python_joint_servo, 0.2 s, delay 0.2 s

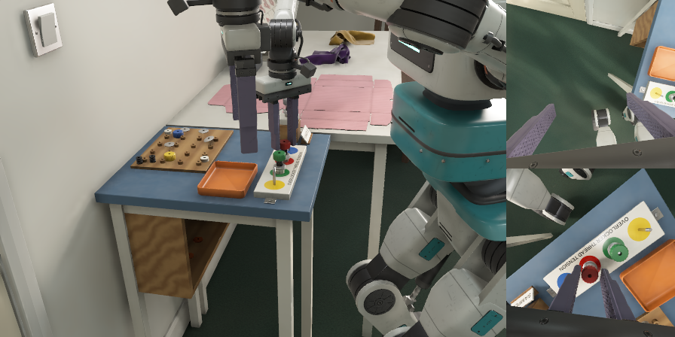R joints 112 48 -119 126 -85 72 141, 357 -191 67, 0 0 -100, 92 39 0, 35. L joints 118 33 -98 87 -67 98 -126, 481 166 258, 0 0 -100, 0 -100 0, 128. Torso joints 280. Base. Camera 544 917 561, -9 -89 -45, -99 12 -4
right.servo_j([1.959, 0.833, -2.081, 2.203, -1.486, 1.248, 2.455])
right.gripper.move(0.035)
left.servo_j([2.052, 0.578, -1.719, 1.520, -1.176, 1.710, -2.202])
left.gripper.move(0.128)
torso.move(0.280)
base.move(0.000, 0.000, 0.000)

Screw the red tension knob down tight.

right.servo_j([1.938, 0.843, -2.058, 2.206, -1.497, 1.265, 1.575])
left.servo_j([2.051, 0.578, -1.719, 1.521, -1.176, 1.709, -2.202])
